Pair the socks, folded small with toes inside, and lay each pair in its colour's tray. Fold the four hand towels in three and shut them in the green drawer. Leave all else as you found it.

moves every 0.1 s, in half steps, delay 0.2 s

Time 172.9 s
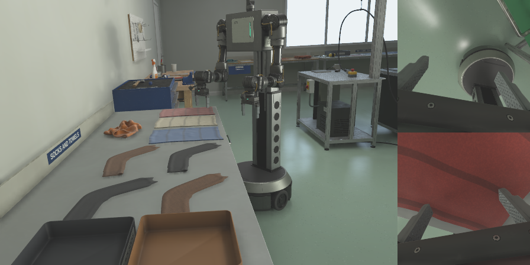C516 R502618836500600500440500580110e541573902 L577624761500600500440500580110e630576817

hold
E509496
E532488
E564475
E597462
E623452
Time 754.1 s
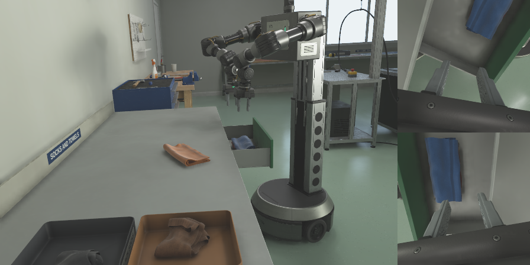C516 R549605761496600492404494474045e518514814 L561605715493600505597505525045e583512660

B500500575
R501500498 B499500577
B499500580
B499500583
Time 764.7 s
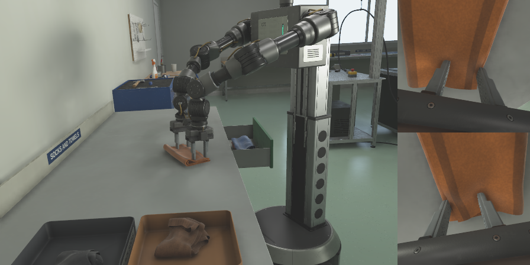C516 R475624622494600497410494457045e500523671 L494624583496600497590505544045e548523573

R498510499501500498492 L498510499500500500492
R495512497 L495510497
R491512496500500500490 L491510496500500500490
R489510495500500500490 L489512495500500500490
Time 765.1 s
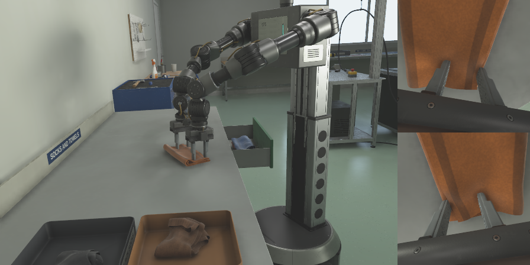C516 R475624622495600498410494457045e501523671 L494624583496600497590505544045e548523574

R489510495500500500490 L489510495501500498490
R487512496500500500490 L487510494500500500490
R488512496501500498490 L488512492500500500490
R487512496501500498490 L488512492500500500490
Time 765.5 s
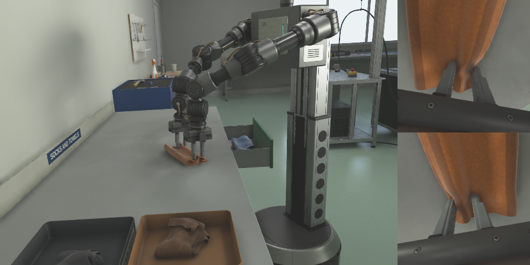C516 R473624621494600497410494457025e503524669 L493624582496600497590505544025e547523576

R490512497501500498490 L490512493501500498490
R494512499500500500491 L492512494500500500491
R496514500500500500492 L496512496500500500493
R496514500502500501492 L497512496500500500493
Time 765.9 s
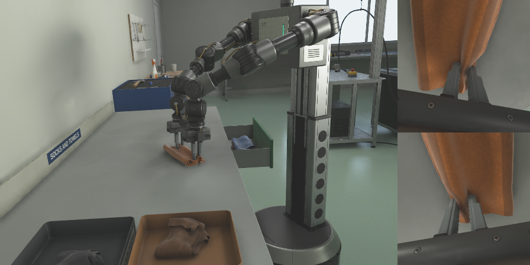C516 R471624620495600497410494457017e506525666 L491624582496600497590505543014e546524579

R497514501503500499492 L497512496500500500494
L497512496500500500494
L497512496500500500494
hold
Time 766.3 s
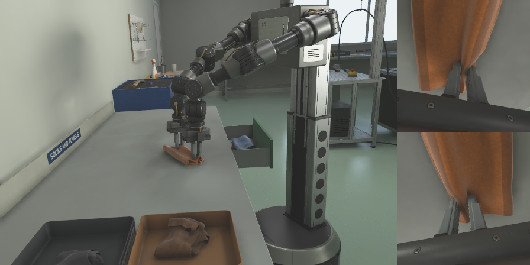C516 R471624620494600497410494457016e506525665 L491624582496600497590505543012e546524579

hold
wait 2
R501504503 L499502497
R503490504498500499500 L501490498502500501500
R504482504 L503480499
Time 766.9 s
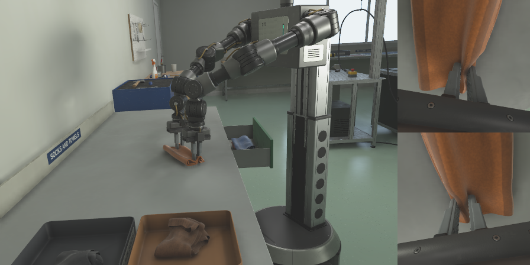C516 R471624620495600497410494457016e507525665 L491624582495600497590505543012e546524578

R504474504498500499500 L506470501502500501500
R508470506 L510468503501500503500
R508468506 L508470502
R503478504499500502500 L504482500
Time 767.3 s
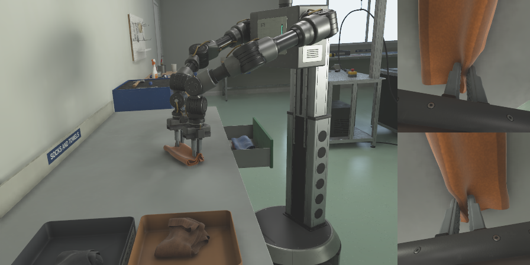C516 R472620621495600496410494457014e500521671 L491620582495600498590506543011e547520572

hold
L498500499
hold
R499500502500500500500
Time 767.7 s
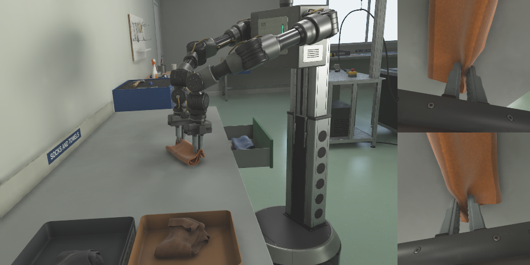C516 R473616621495600496410493457014e497518674 L492616582494600499590506544011e548518568

hold
hold
hold
R515478505 L510478503
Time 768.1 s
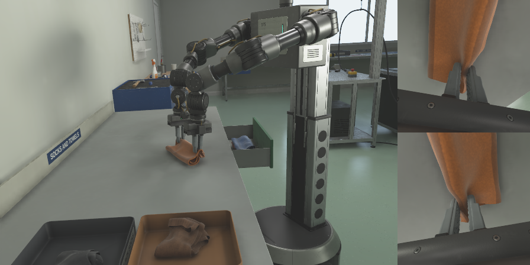C516 R473616621495600495410493457014e497518674 L492616582494600499590506543011e548518569

R530456511499500502500 L521456504501500503500
R536446513497500501500 L528446507
R535450515497500501500 L530450512501502503500
R526456515 L528456516501502503500
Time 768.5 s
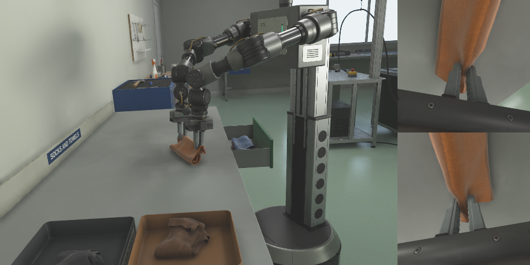C516 R476611622494600495410492457014e494515678 L494611583492600499590507544011e549515564

R519462516497498501500 L529462519501498503500
R510466516498490499500 L529468523501490503500
R505468521498482499500 L532468529502482501500
R504472524498476499500 L535472538502478501500e505484489
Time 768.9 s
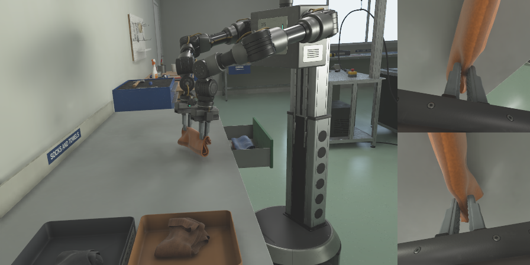C516 R481602625493600493411491456014e489510685 L500602586490600499589509544011e553510556

R504474524498476499500 L536474540502476501500e496480500
R502480519500476500500 L536480540503476499500e495478502
R502486514500476500500 L533486537501476498500e492482507
R501492507500474500500 L530492530500476500500e490484511
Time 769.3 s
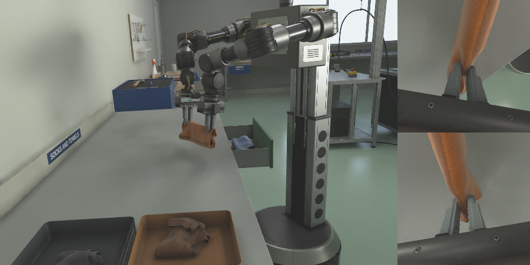C516 R482597629495599491418491443014e485506691 L507597594489599499582510557011e554507554

R499496502497476501500 L528496525499476502500e489484513
R498498499496478503500 L526498524497476501500e488486514
R501498498496478503500 L525498521497476501500e487486518
R500498496498478504500 L523498521496478503500e487482518
